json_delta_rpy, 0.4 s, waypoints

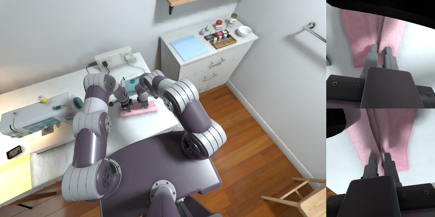R 484 -47 48, -1 0 -100, 99 -15 -1, 17. L 494 81 51, -2 -1 -100, -99 15 2, 16. Base. Camera 1 -20 924, 43 -15 -89, -32 -95 0

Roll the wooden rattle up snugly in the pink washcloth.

{"right": {"position": {"x": -1.4, "y": -0.6, "z": 3.9}, "rotation": {"roll": -0.2, "pitch": -0.5, "yaw": 0.0}, "grip": 0.17}, "left": {"position": {"x": -45.3, "y": 6.1, "z": -1.7}, "rotation": {"roll": -0.1, "pitch": -0.4, "yaw": 0.0}}, "base": {"forward": 0.1, "left": 0.0, "turn_left": 0.0}}
